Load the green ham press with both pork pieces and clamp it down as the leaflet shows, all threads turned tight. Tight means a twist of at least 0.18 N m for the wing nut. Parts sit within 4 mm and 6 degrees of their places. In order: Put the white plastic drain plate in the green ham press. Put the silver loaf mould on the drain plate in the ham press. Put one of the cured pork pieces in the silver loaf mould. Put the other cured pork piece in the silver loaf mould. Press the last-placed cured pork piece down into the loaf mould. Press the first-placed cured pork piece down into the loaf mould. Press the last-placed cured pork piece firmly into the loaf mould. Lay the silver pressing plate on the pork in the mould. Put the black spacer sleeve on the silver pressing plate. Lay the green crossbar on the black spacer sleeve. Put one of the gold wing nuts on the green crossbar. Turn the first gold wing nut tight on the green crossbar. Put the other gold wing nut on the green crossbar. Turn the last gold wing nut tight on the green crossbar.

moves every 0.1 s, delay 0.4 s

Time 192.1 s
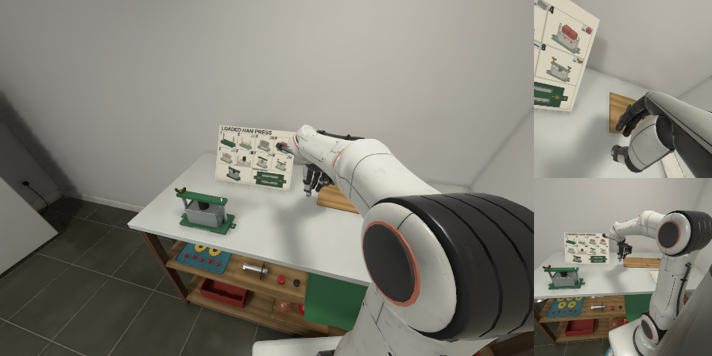C536 R548625396500600499571501570028t521542676i534592678m509591678r486557594l469556585e534538269

R561507504501504498500
R562508504501504499500
R562508504501504499500
R561508504500504498500
R562507504501504498500
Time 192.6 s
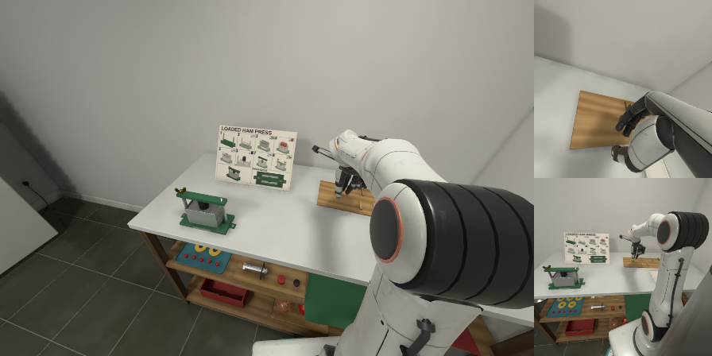C536 R581630398499600499576501565028t521542676i534592678m509591678r486557594l469556585e538539275

R561507504501504498500
R561507504501504498500
R562508504501505499500
R562508504501505499500
R561508504501504498500
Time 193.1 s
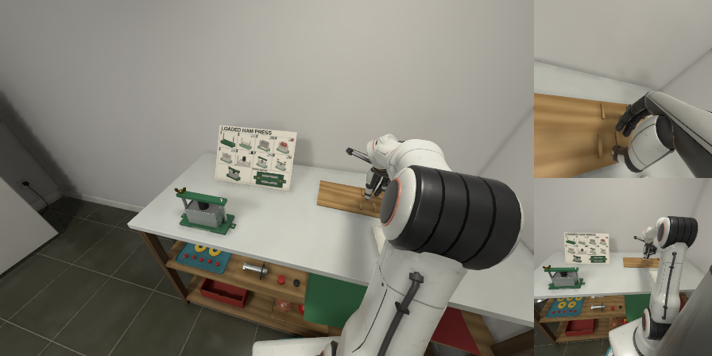C536 R615635400499600499580501559028t521542676i534592678m509591678r486557594l469556585e548543286

R558507504501504498500
R552506503501504498500
R541504502
R527502502501502498500
R514501502
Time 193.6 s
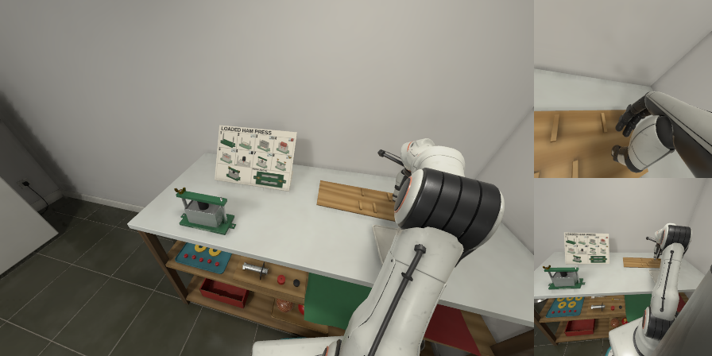C536 R644639401499600499584501554028t521542676i534592678m509591678r486557594l469556585e563553298

hold
R500498500
hold
hold
R499499499500500500500
